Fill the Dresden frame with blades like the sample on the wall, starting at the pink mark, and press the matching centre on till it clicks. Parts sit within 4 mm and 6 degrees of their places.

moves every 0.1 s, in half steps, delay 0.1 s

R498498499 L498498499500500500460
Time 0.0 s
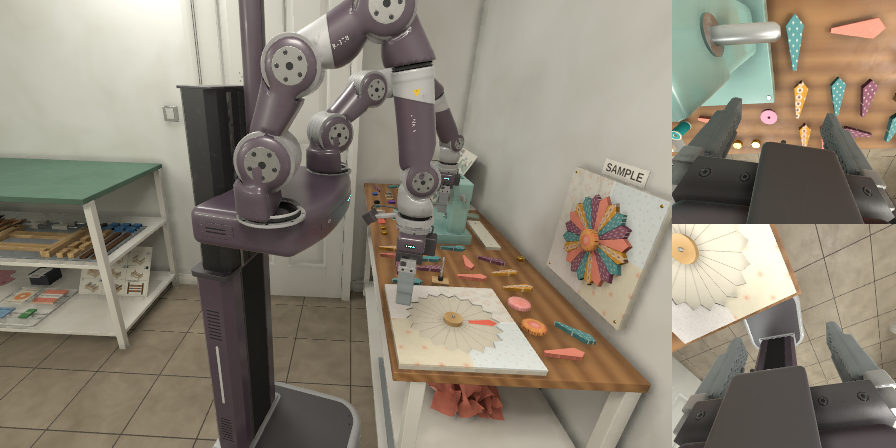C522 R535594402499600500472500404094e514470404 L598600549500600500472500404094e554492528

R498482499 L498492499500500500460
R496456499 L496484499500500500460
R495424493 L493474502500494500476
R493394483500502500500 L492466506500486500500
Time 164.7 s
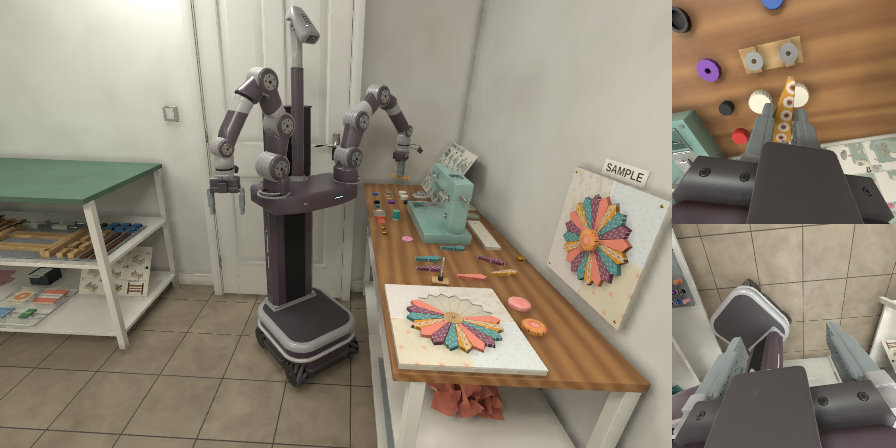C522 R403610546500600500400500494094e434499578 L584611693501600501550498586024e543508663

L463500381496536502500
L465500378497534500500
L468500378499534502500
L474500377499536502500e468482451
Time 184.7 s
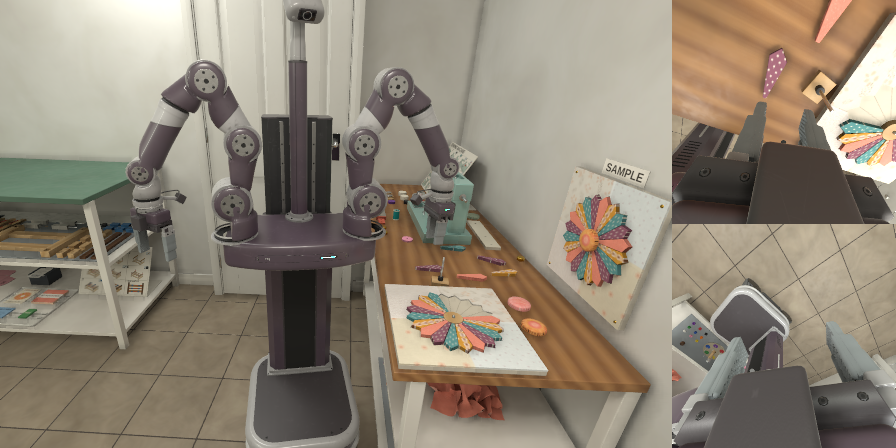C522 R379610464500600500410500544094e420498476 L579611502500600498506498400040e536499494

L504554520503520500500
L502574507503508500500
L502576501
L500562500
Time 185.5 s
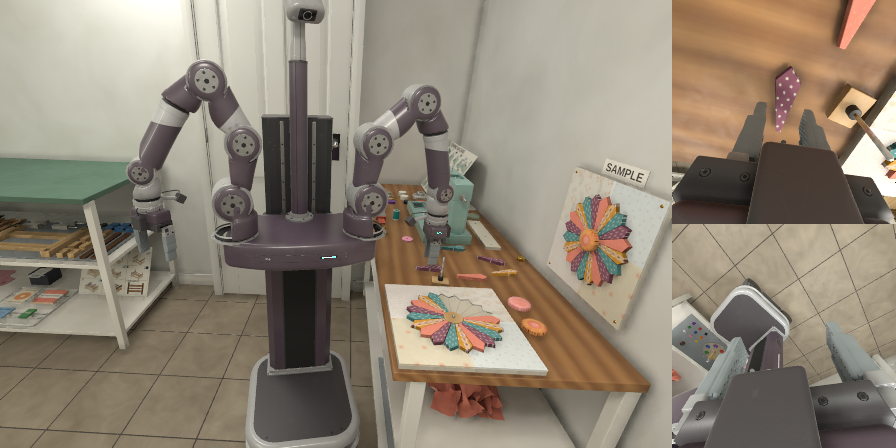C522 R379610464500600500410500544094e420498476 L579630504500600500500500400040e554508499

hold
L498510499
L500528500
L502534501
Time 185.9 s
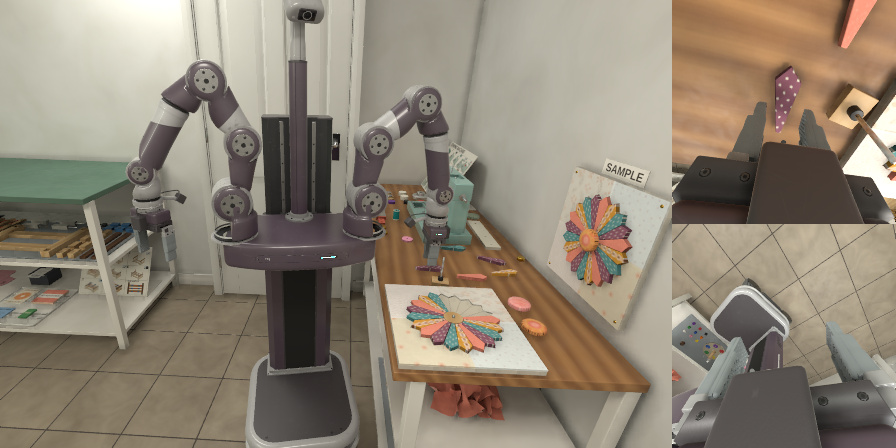C522 R379610464500600500410500544094e420498476 L579634504500600500500500400040e557510499

L500526500
L498514499
hold
hold
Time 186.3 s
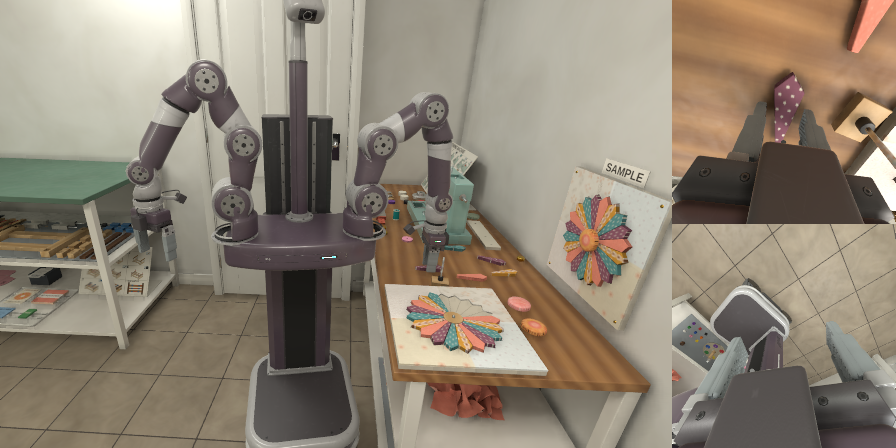C522 R379610464500600500410500544094e420498476 L579637504500600500500500400040e561513500

hold
hold
hold
L501500498
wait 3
L498498499500500500479
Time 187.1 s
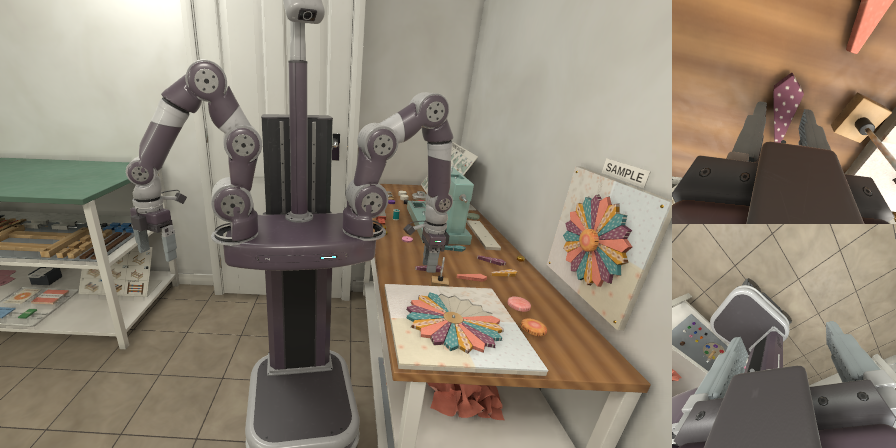C522 R379610464500600500410500544094e420498476 L579637504500600500500500400040e561513500

hold
hold
hold
L500484500
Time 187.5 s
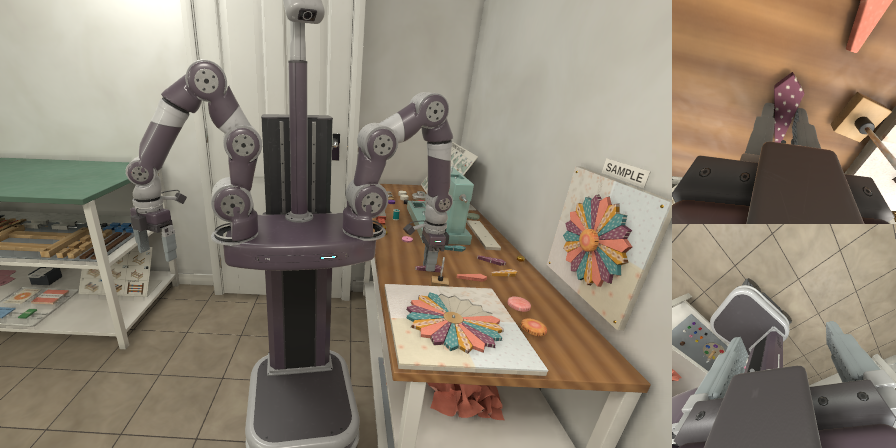C522 R379610464500600500410500544094e420498476 L579637503500600500500500400024e561513500

L500458500500500500493
L505426497500500500504
L516400490
L534396479
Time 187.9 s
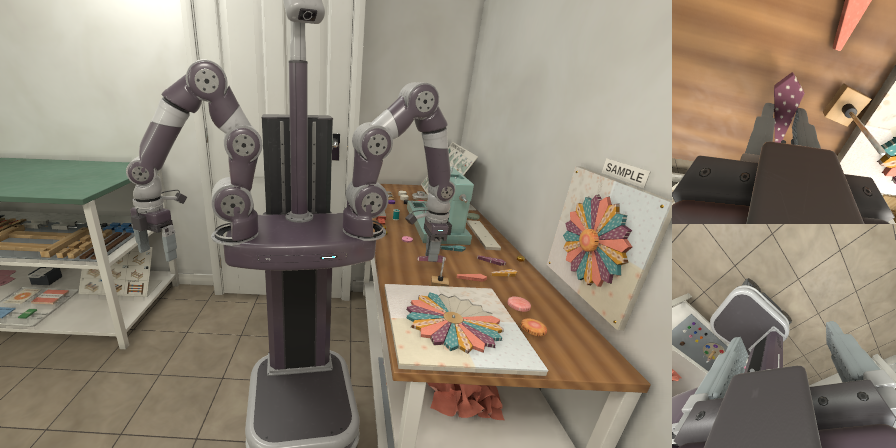C522 R379610464500600500410500544094e420498476 L582619502501600500500500400024e548503497

L557414467
L579446454
L589478442
L590496427500486500500
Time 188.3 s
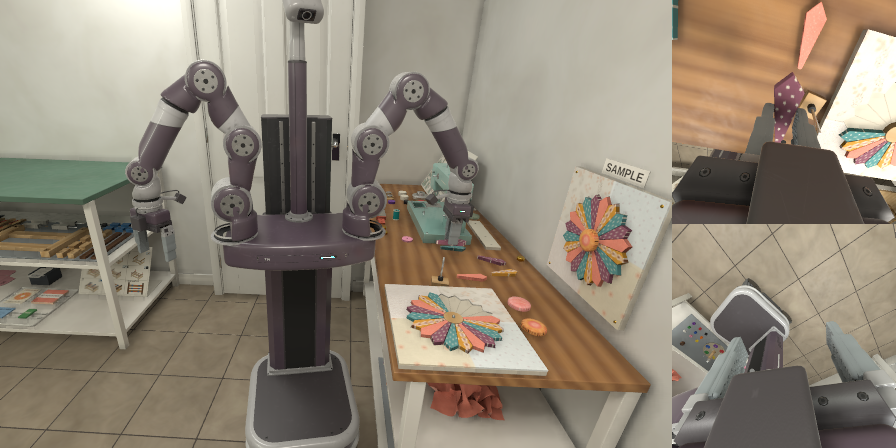C522 R379610464500600500410500544094e420498476 L599609491499600500502500400024e549501493

L577502413498462499500
L545502404500442497500
L504500398500430497500
L463498399498424499500
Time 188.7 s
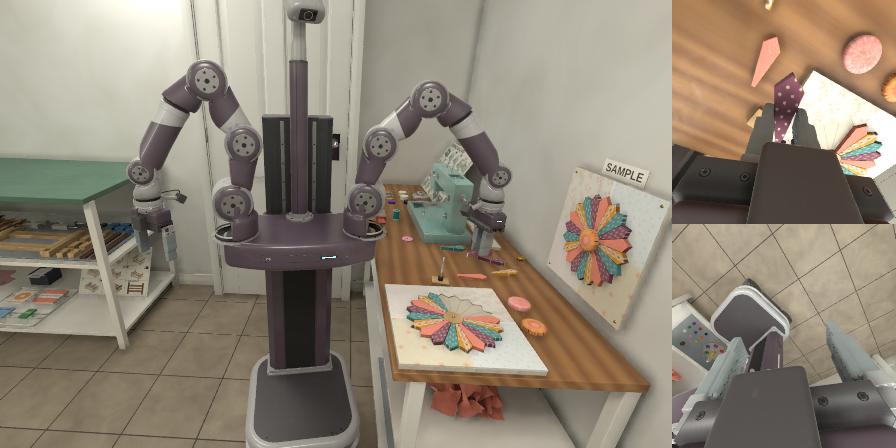C522 R379610464500600500410500544094e420498476 L606609473500600501539501408024e556505484

L430498413497418500500
L410512430497414500500
L404530443497416500500
L412552456497420500500
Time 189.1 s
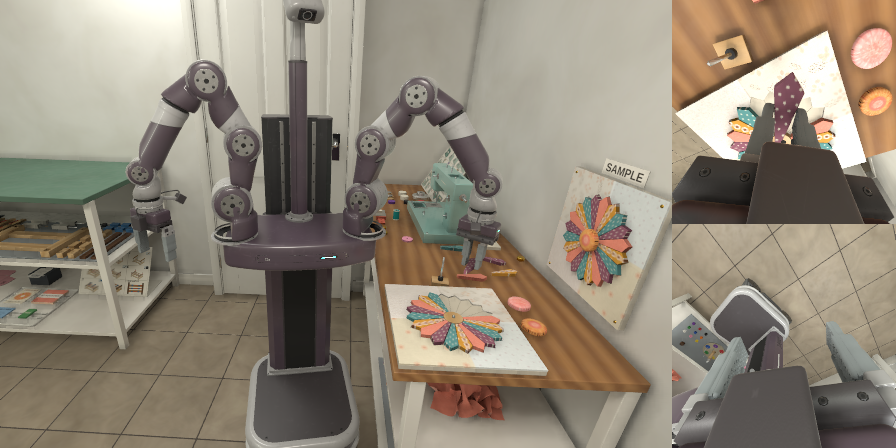C522 R379610464500600500410500544094e420498476 L586614456501600500590499456024e548503478

L430574468499426502500
L453576481499438502500
L475562489497458500500
L488540495498476499500
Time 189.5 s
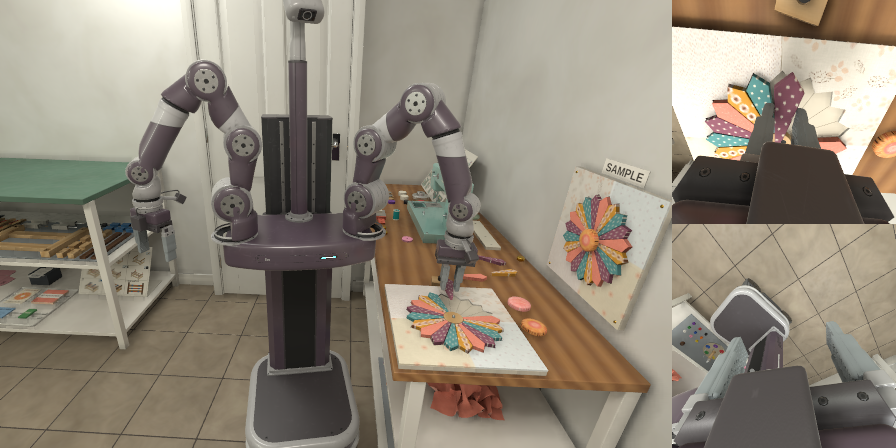C522 R379610464500600500410500544094e420498476 L577627452500600500600500492024e551508471

L494516500500490500500
L499502502
hold
hold
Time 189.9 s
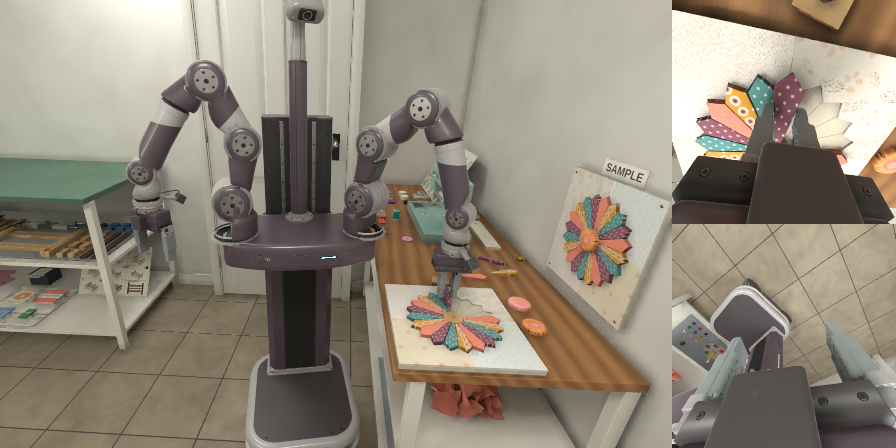C522 R379610464500600500410500544094e420498476 L577629452500600500600500496024e553509470

L500506500
L501514498
L500514494
L499510492
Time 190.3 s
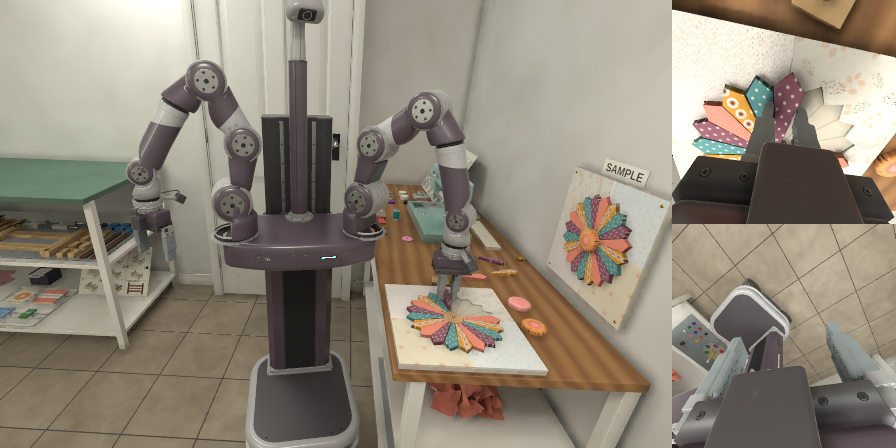C522 R379610464500600500410500544094e420498476 L577632451500600500600500496024e554511469

L501506490
L499502492
hold
hold
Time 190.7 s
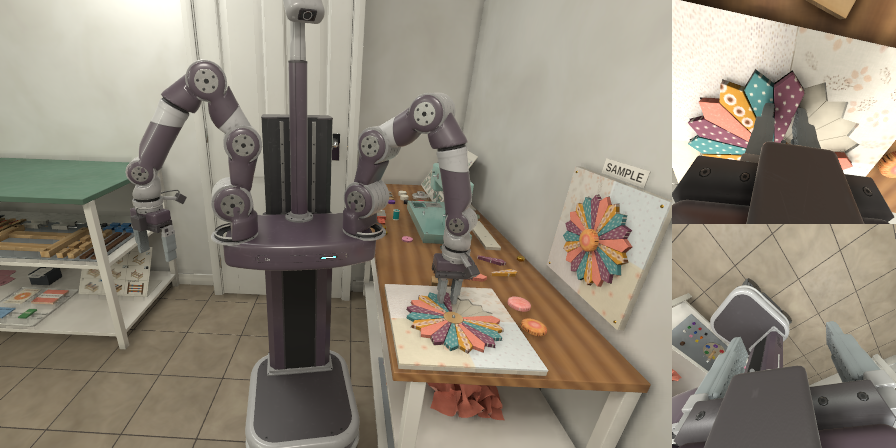C522 R379610464500600500410500544094e420498476 L577633450500600500600500496024e555512467

hold
hold
L500500500500500500516
hold
hold
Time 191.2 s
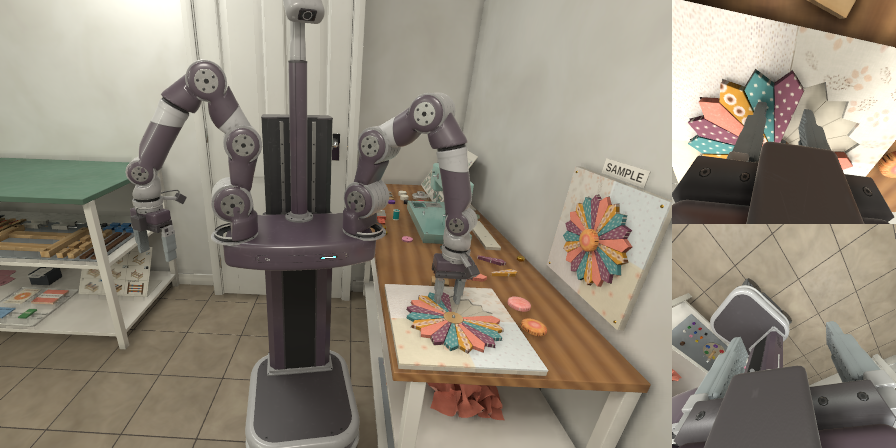C522 R379610464500600500410500544094e420498476 L577633450500600500600500496040e555512467

L500498500
L500496500
L500490500
L500482500
L509472505500508500500
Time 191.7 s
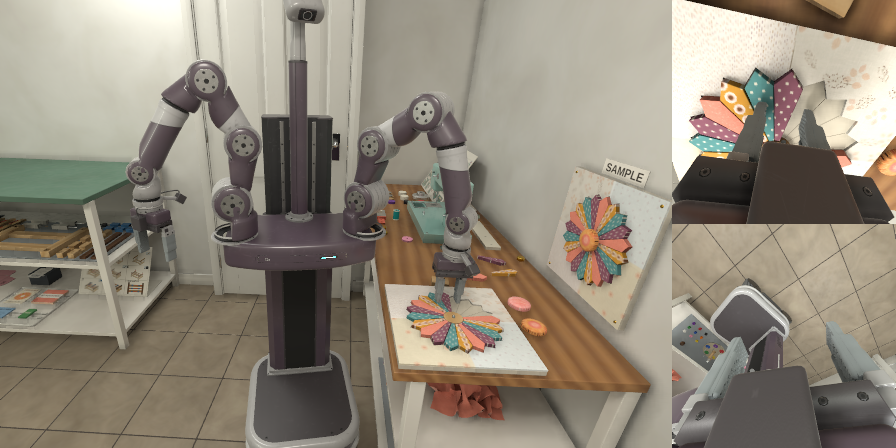C522 R379610464500600500410500544094e420498476 L577631450500600500600500496040e553511468

L524466512500522500500
L546470524500544500500
L564480536500562500500
L576490552500578500500
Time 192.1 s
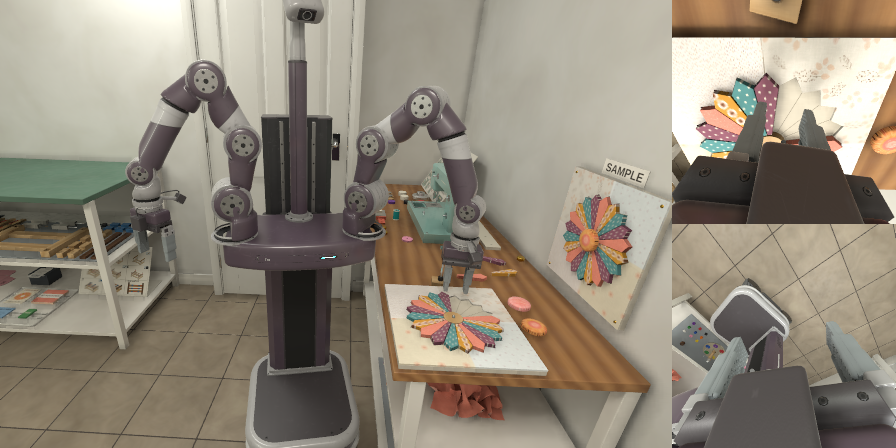C522 R379610464500600500410500544094e420498476 L587625455500600499594500465040e555508474

L580496566501588498500
L574498580501592498500
L563500589503594500500
L551504594501592498500
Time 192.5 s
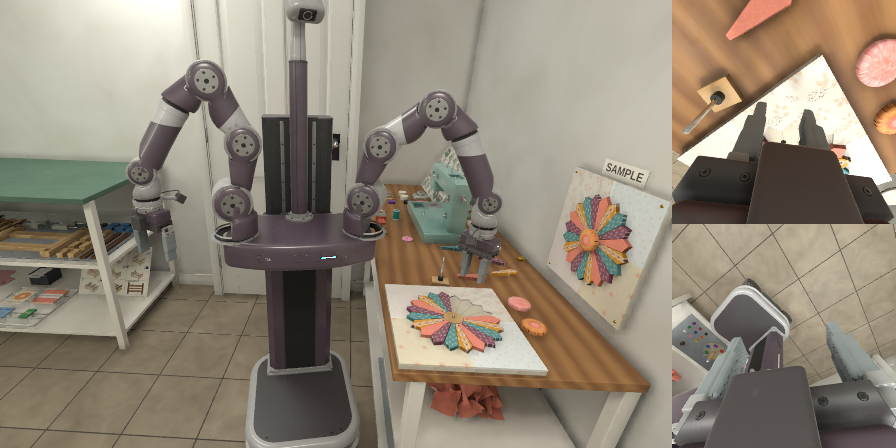C522 R379610464500600500410500544094e420498476 L603624471499600499550500413040e563511482

L540510595501588498500
L526518580501572498500
L514520560503552497500
L505518534504530498500
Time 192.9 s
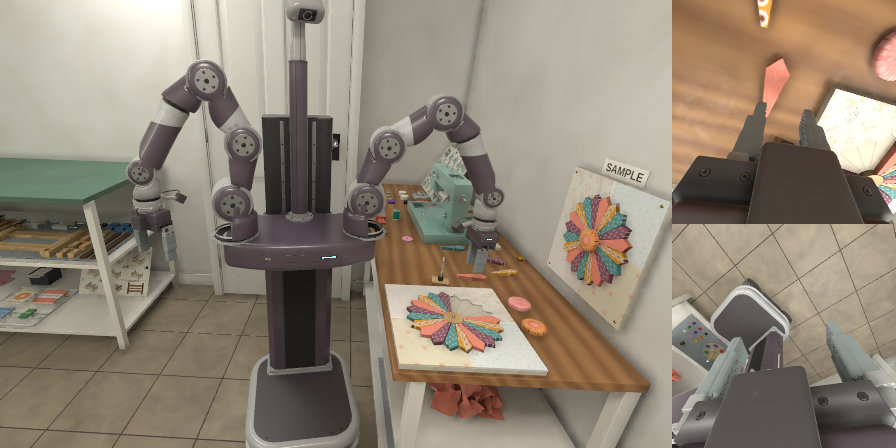C522 R379610464500600500410500544094e420498476 L610628490500600499495499400040e568514491

L501514514503512500500
hold
L500502500
hold
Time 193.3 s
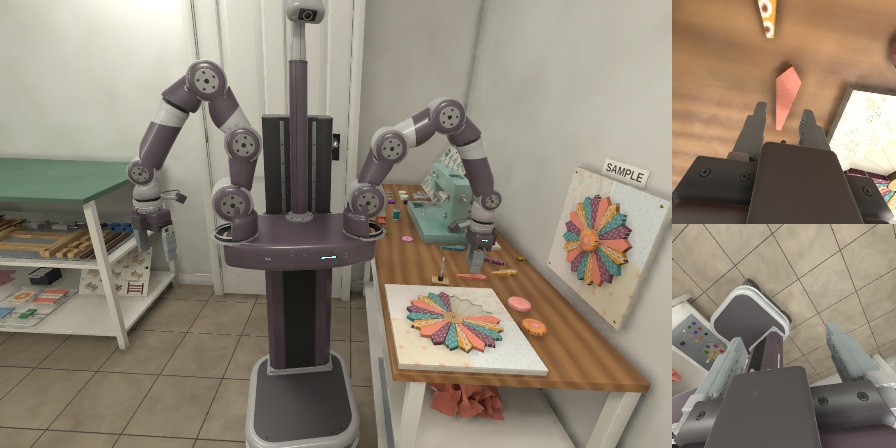C522 R379610464500600500410500544094e420498476 L610630491500600500493500400040e570515492

hold
L498518499500502500500
L500536500
L500534500
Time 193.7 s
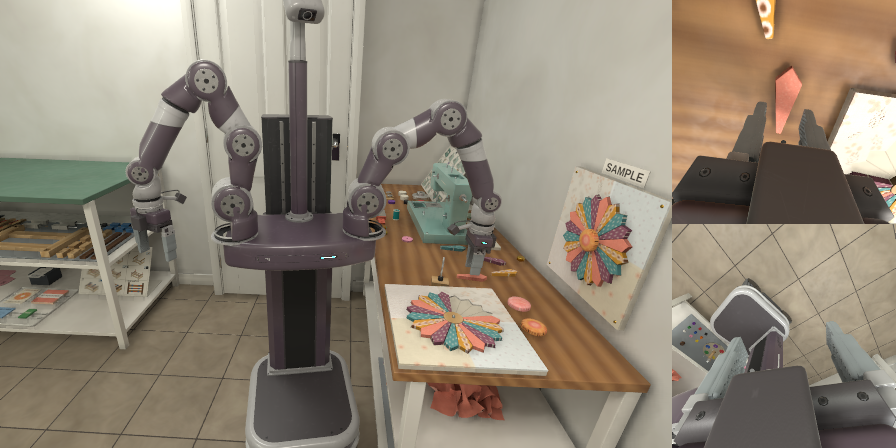C522 R379610464500600500410500544094e420498476 L610634491500600500492500400040e573518492

L500520500
L497508500
hold
hold
